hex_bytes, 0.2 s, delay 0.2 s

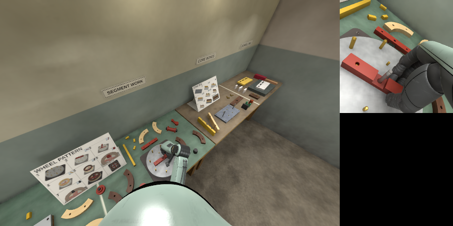R -23 821 377, -1 100 0, -61 -1 79, 22, tips 19 35 148, 31 76 150, 8 76 150, -14 51 67. Base. Head -9 45. Camera 876, 0 71 71, 100 0 0

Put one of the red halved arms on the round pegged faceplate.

805812702800800800BDC7FE7C07F77FE8428017FF83D7FB800800800800800800800800
